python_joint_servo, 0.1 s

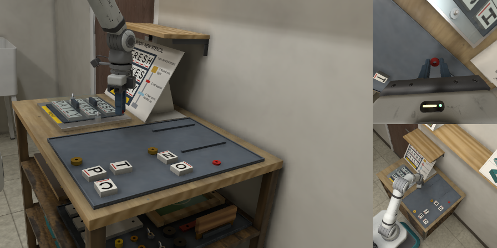R joints -18 38 105 -1 36 -113, 563 165 90, 1 -1 -100, 74 67 0, 23. Torso joints 546. Base. Camera 72 -747 434, 61 71 -35, 78 -62 9
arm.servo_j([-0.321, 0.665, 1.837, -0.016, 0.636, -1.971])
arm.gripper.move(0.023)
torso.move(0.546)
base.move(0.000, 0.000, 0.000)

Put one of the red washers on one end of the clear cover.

arm.servo_j([-0.438, 0.679, 1.809, -0.007, 0.650, -1.861])
arm.gripper.move(0.015)
